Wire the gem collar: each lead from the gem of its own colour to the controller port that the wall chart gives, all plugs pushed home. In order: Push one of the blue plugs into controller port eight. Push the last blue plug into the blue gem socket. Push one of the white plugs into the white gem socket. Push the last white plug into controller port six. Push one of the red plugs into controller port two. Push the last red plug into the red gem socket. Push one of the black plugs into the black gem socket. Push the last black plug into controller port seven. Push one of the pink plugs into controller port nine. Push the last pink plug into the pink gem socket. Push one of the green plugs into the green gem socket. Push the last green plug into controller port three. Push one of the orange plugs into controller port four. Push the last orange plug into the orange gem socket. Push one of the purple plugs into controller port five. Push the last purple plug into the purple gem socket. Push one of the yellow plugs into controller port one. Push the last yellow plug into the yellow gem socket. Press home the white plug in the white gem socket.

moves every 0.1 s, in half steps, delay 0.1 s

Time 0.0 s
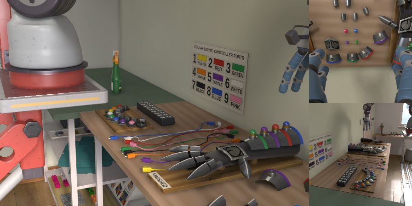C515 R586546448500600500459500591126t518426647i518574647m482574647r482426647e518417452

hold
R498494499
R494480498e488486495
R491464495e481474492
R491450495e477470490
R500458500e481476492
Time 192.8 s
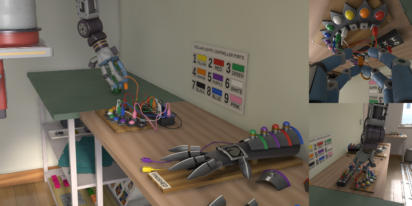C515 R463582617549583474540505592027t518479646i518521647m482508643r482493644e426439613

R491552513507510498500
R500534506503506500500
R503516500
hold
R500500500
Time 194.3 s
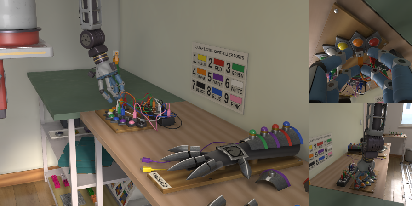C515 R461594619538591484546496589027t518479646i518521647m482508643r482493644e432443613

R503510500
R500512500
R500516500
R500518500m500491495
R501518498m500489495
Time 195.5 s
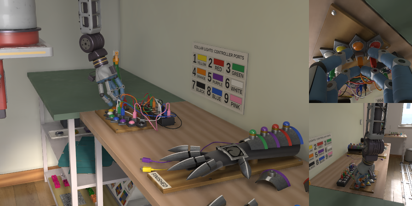C515 R462597619539591484546496589026t518479646i518521647m482507642r482493642e432447614

R501502498t500506498i500491497m500500501r500499502
R500500497i500492497m500496499r500501501
R496482499t500504499
R496458499505504504500t500502500m500496499r500501501
R516434487513520509500t500502500i500498500m500496499r500502500
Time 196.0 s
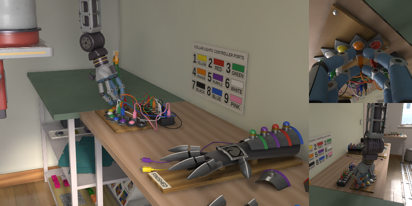C515 R461595619538591484547496588010t518486645i518512644m482508644r482492643e432442613

R543426471520538514500t500498502i500505503m500509503r500491503
R569442456523550517500r500491503
R580466450525556516500
R585484447527558518500
R582488447528558516500m500501500
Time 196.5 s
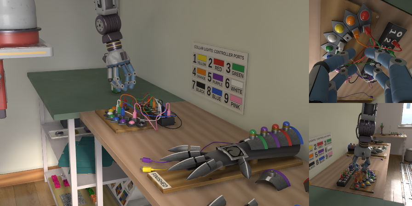C515 R475581610521597492578489562016t518484647i518516647m482516647r482484646e452427595

R581492448528558513500
R578496449528558511500
R575500449529556509500
R573500449530552508500
R574500447530552505500
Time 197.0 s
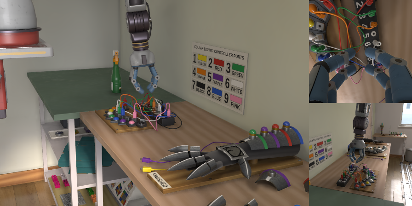C515 R495580597510599510599488512016t518484647i518516647m482516647r482484647e472425575

R577502447530556502500
R578504443531558500500
R578504440532558496500
R579504436532556493500
R579508436532556490500
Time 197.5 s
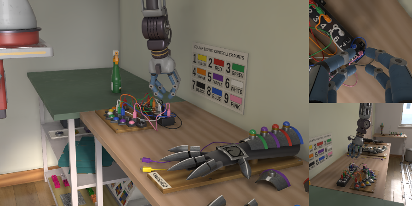C515 R515580583521593530591493459016t518484647i518516647m482516647r482484647e486429555

R583510434530556486500
R583512431528558482500
R586514427527556478500
R589516424525556474500
R592520423522552471500
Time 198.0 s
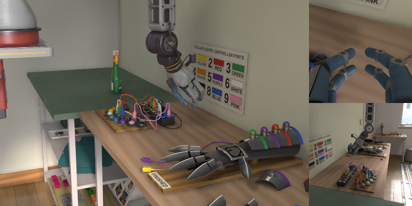C515 R538583564551579535558498418016t518484647i518516647m482516647r482484647e496441539

R593524425517550467500
R593528425514546465500
R592534426511542462500
R583542437509534465500
R570548452506528471500
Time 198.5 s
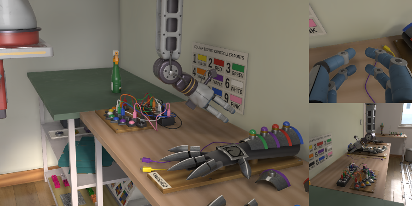C515 R563589543583554516519500402016t518484647i518516647m482516647r482484647e503463532

R549544473503518479500
R531536492500508487500
R514520502
hold
R500502503
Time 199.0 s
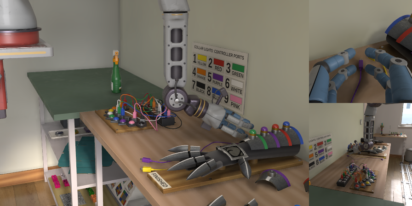C515 R572598537590543507508500400016t518484647i518516647m482516647r482484647e504476532

hold
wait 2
R504510501500502500500i500499500m500499500r500501500
R510520501500504500500t500504499i500494498m500494498r500506498
R511528502500504500500t500501500i500499500m500499500r500501500
R511528502501504498500t500503499i500496499m500496499r500504499
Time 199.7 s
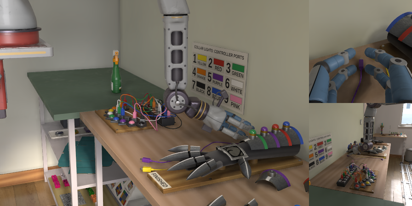C515 R574601538590543506506500400012t518486646i518513646m482513646r482487646e504480533

R509524502t500507498i500491497m500491497r500509497
R507516501500502500500t500500501i500501501m500501501r500499501
hold
Rt500496501m500506502r500494502
Rm500506502r500495502
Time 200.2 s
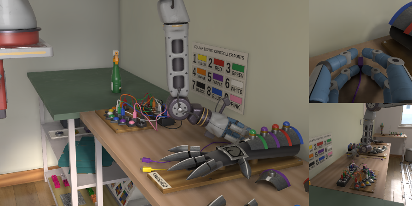C515 R575605538591542504504500400010t518487647i518513646m482511646r482489646e504484533

Ri500501500r500495502
Rt500493500i500508500m500489496r500511496
Rm500484492r500516492
Rm500485493r500515493
R498502499i500502500m499490495r499510495
Rm499490495r498510496
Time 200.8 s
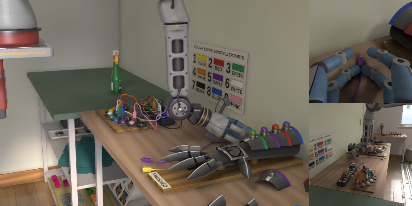C515 R575605538591542504504500400026t518479647i518521647m482508644r482492645e504484533

Rm499490495r498510496
Rr498509496
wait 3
R497482500499500502500
R493460505500498506500
R485434521500496516500
R472426536501496527500
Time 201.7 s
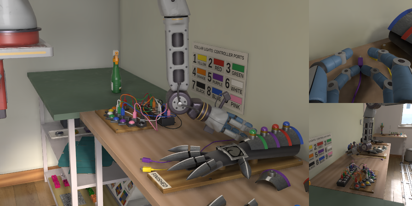C515 R574598540588547505506500400026t518479647i518521647m482508644r482492645e504474534

R460432553500494534500
R452450559500492537500
R450462562499492538500
R450470562499492538500
R451476563499492538500
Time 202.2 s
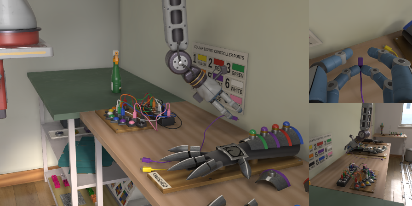C515 R561585555569572510511503401026t518479647i518521647m482508644r482492645e497447543

R451480563497492540500
R451482563497490540500
R450484562496492539500
R451486561496492539500
R453488565496492539500
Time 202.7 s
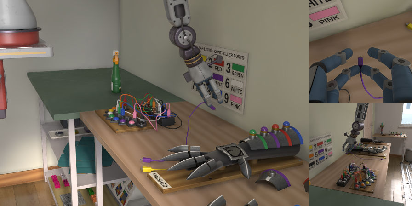C515 R547581571539591512517506402026t518479647i518521647m482508644r482492645e490436552

R452490562493492539500
R450492565492490538500
R450492565490490536500
R448494564490490536500
R447496565490490536500
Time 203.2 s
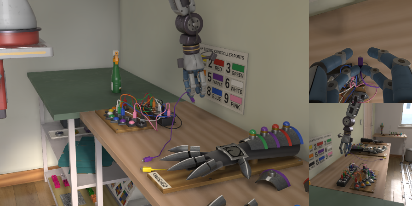C515 R534579588506600507523505403026t518479647i518521647m482508644r482492645e486435562

R444500568489488535500
R442502571486486535500
R438506573486486535500
R435514576485484532500
R435524573485484530500
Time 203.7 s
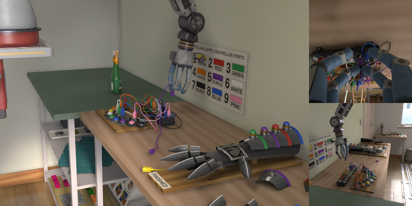C515 R517580607476597494534503406026t518479647i518521647m482508644r482492645e482447576

R445542558486488525500
R458554537487492521500
R473550519491494513500
R485534505
R496516499500500503500
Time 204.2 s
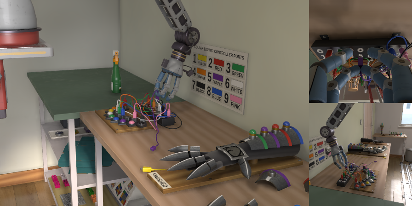C515 R507591615462591482541500409026t518479647i518521647m482508644r482492645e480465585

hold
hold
hold
R498506499500500494500
R498512499499500489500
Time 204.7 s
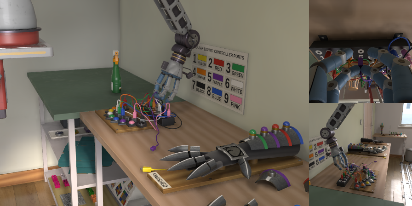C515 R507592615462591483541500409026t518479647i518521647m482508644r482492645e480465585

R498512499
R500512500
R500512500
R500510500
R500510500
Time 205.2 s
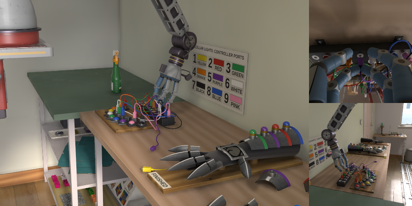C515 R506595615466592482541498409026t518479647i518521647m482508644r482492645e480466586

R500512500
R498516499
R497520497
R497520497
R495522496
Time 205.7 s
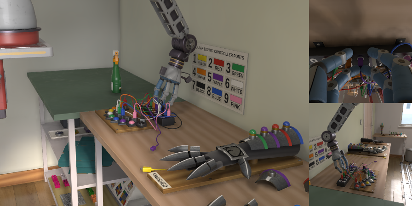C515 R506598615465592482541498409026t518479647i518521647m482508644r482492644e480469586

R495522496
hold
hold
R497512497t500503500i500496500m500507503r500493503
R497504497i500496499m500504503r500496503
R497502497t500507498i500489497m500496500r500504500
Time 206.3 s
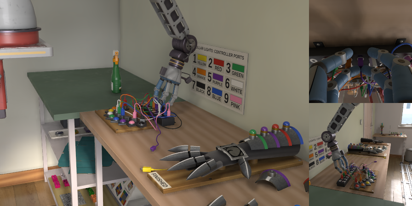C515 R506598615465592482541498409023t518481647i518519647m482510644r482491644e480469586

R498498499i500492497r500505499
R504482501501498498500t500501501i500500501m500508502r500492502
R510460503504492498500i500504502m500510502r500490502
R511438499508472499500t500498501m500510502r500491502
R508432491510450503500m500503501r500497501
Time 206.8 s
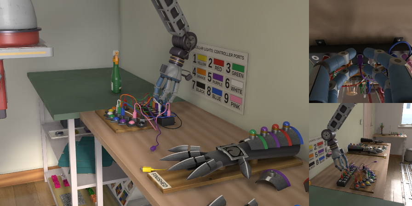C515 R508592615467593483545499411015t518484647i518515646m482516646r482484646e479461585

R503438479511440509500m500499500r500501500
R497452466510438513500
R492466457507438516500
R491478452504438520500
R492488451505438522500
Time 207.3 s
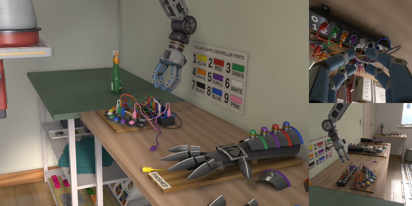C515 R507579607469591474584513447016t518484646i518516646m482517647r482483647e478450583

R490494450506438524500
R490496450505438525500
R489498451506440526500
R491502452505442528500
R489502451505442531500
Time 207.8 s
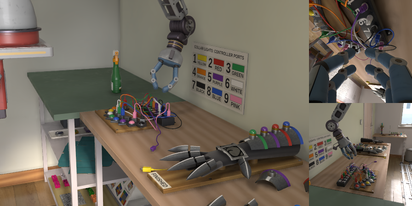C515 R504577594467586462593536500016t518484646i518516646m482517647r482483647e479449581

R491504452507442532500
R492504451507444532500
R493504449505444534500
R493504449506446536500
R493506449507448538500
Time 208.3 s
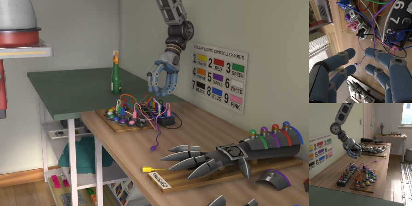C515 R502578580466579449567558546016t518484646i518516646m482517647r482483647e481450580

R495506448509448539500
R495504448507448541500
R497506448506450542500
R497508448508452543500
R499508446509452545500
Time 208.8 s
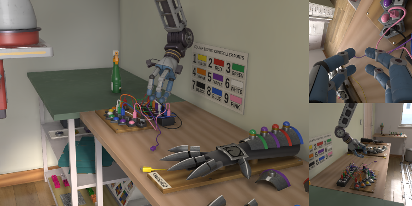C515 R501579566464570439515569571016t518484646i518516646m482517647r482483647e484453577

R501508446511454546500
R503510444509456548500
R504512443509456548500
R504516443511458549500
R505520441512460550500
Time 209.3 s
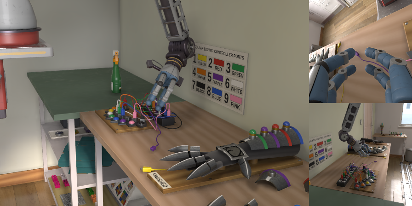C515 R501582551463561430458555572016t518484646i518516646m482517647r482483647e488459572

R507524440511460552500
R507532440511462552500
R508540441513464553500
R506546447512468547500
R502548457510474540500
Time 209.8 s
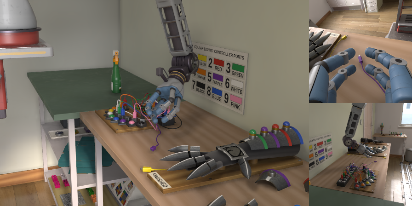C515 R502590536460552424418517555016t518484646i518516646m482517647r482483647e494471565

R499542470506484526500
R498532480504492514500
R498518490
hold
R500500500500500500500
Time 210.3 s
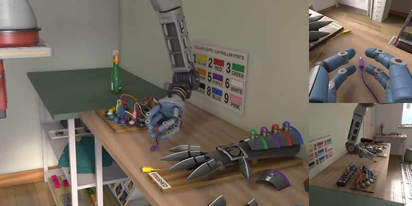C515 R502598530459549423411500546016t518484646i518516646m482517647r482483647e495479563

hold
R500502500t500501500i500499500m500498500r500502500
R495510496500498500500t500502499i500497499m500497499r500504499
R492518493500496500500t500507497i500490496m500489496r500511496
R491526489500494500500t500499500i500500501m500499500r500501500
R492530491500494500500t500503499i500495498m500495498r500505498
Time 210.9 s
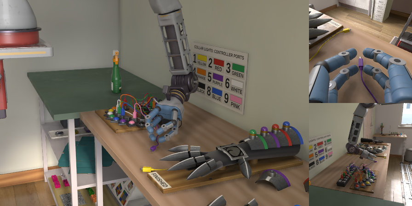C515 R501601528461549422410500544007t518488645i518510645m482510645r482490645e495481563

R495524493t500497502i500504502m500504502r500496502
R498516496t500500501i500499500m500499500r500501500
R500508497t500503499i500494498m500494498r500506498
Rt500500501i500502501m500503501r500497501
Rt500499501r500495502
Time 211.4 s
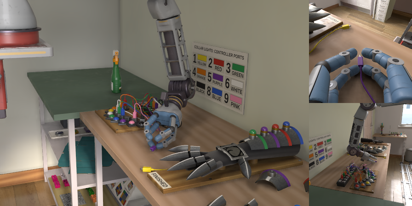C515 R500604527462548421410499543005t518488646i518509645m482511645r482491645e495485563

R500502500m500505502r500493502
Rt500492500i500508501m500490497r500511495
Ri500508500m500484492r500516492
hold
Rm500487493r500512494
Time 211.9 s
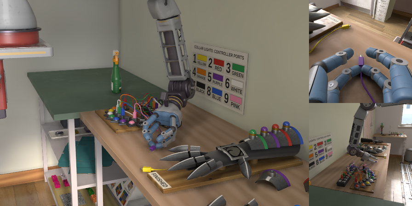C515 R500604527462548421410499543024t518479647i518519646m482509645r482493644e495484563

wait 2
R500502500
Rm499487494
Rm499488494
Rm499488494
Rm499488494
Rm499488494
Rm499488494
R500498500m499488494
R499482502m499488494
R499458504501500498500m499488494
R497426513512498495500m499488495
R493404523521498491500m499488495
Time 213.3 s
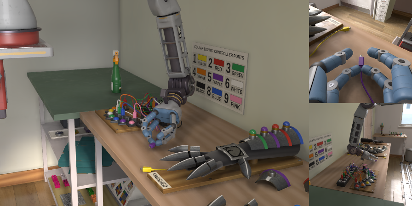C515 R500599528463550422409500542026t518479647i518521646m482509644r482493644e495474564

R491396532527500487500m499488495
R492400538533500483500m498488494
R493408539534500482500m498488494
R493418539534502482500
R494426537533502480500
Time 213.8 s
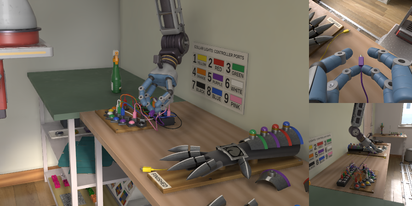C515 R498574537473574438409502542026t518479647i518521646m482509645r482493644e486435562

R494430534534502479500
R493436536534502479500
R491438535534502479500
R490440539532500478500
R490444539532500478500
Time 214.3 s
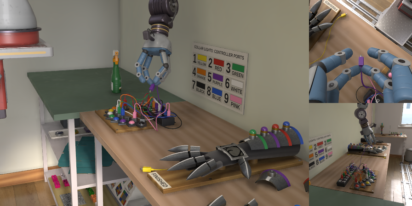C515 R497557548489593464411507544026t518479647i518521646m482509645r482493644e470408554

R488448542534500479500
R486450544534500479500
R482452548532498478500
R480456554534496479500
R474462562534494482500
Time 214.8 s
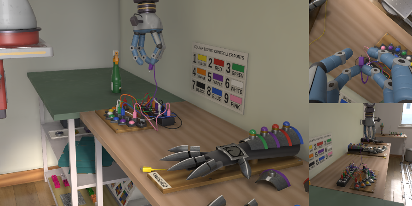C515 R494544561510599492412512546026t518479647i518521646m482509645r482493644e454392548

R467472566534492482500
R459490576533490483500
R451510582533490486500
R449546578531492492500
R455576564527494499500
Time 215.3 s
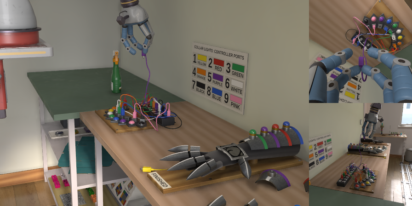C515 R485540581524594523411513543026t518479647i518521646m482509645r482493644e449391553

R468600544521500503500
R478610523519506503500
R483616504516510503500
R485616487513512503500
R478602461510516503500
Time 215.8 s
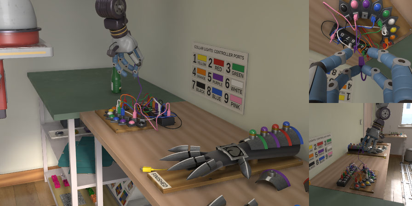C515 R478567588525589537412504548026t518479647i518521646m482509645r482493644e471419570

R472588444507520504500
R473578458505514504500
R480574486503506500500
R492558503
R496540507501500498500
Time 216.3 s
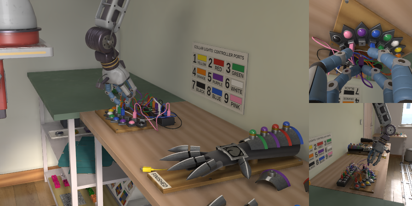C515 R473589580528588539418500558026t518479647i518521646m482509645r482493644e483446574

R503518505
R502506501
hold
hold
R500506500498500499500
R500510500497500495500
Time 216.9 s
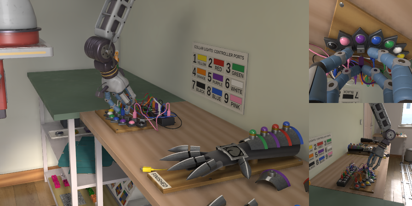C515 R473592581528587539418500558026t518479647i518521646m482509645r482493644e483449576

R499512502
R499510502
R500510500
R500510500
R500510500
